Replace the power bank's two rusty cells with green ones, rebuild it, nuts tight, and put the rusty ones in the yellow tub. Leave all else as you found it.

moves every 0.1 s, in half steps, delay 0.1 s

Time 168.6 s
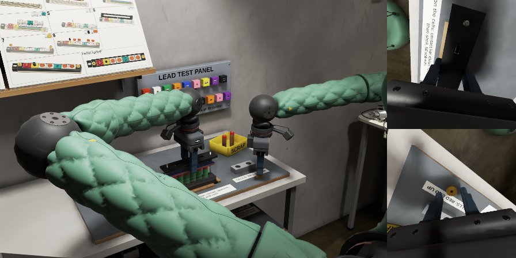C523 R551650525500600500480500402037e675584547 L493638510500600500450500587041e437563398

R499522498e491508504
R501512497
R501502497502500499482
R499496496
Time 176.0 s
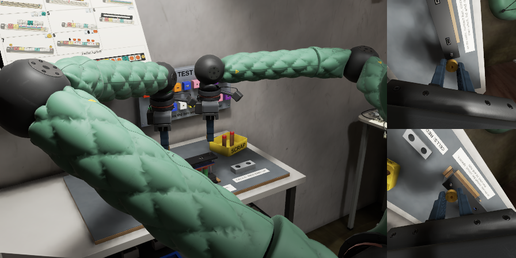C523 R510617519500600500501500400023e633566546 L476616500500600500503500400023e442535380

L501498497
hold
R499504498 L501504497
R500516500 L501516497
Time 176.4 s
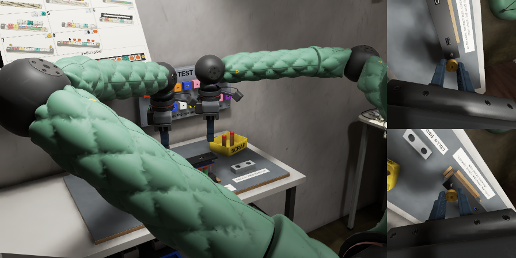C523 R510617520500600500501500400023e633565546 L476617500500600500503500400023e442535380

R502526499 L501526497
R502530499 L501528497
R501528497 L502526499
R500526496 L501524497
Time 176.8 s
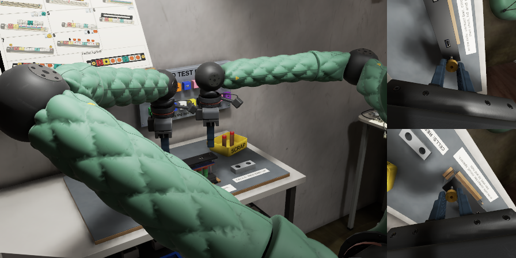C523 R510623520500600500501500400023e633568547 L476622500500600500504500400023e441538381

R500518496e490510502 L501518497
L501508497
hold
hold
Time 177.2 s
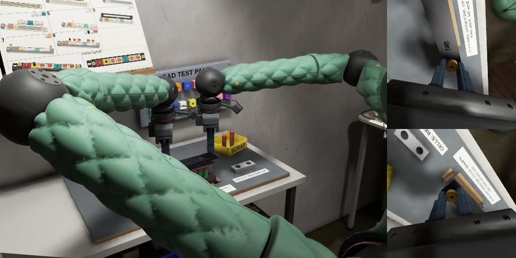C523 R510626520500600500501500400023e633569547 L476626500500600500503500400023e440540382

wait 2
R499498498
R499502498 L499502498
R501506497 L499506498e502508516
R501506497 L501508497
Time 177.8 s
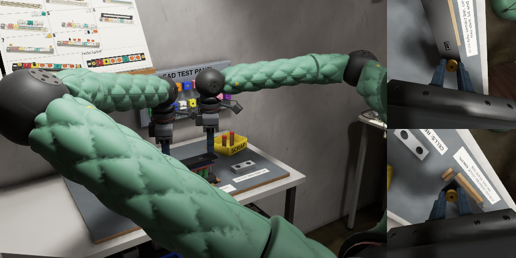C523 R510627520500600500501500400023e633569547 L476626501500600500503500400023e440540382

R502506499 L501506497
R502506499 L501508497
R501506497 L499506498
R501504497
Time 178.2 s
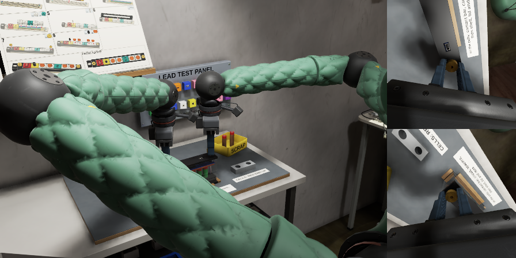C523 R510629520500600500501500400023e633571548 L476629501500600500503500400023e440540383

L501498497
hold
hold
R499498498500546500500 L501498497500546500500
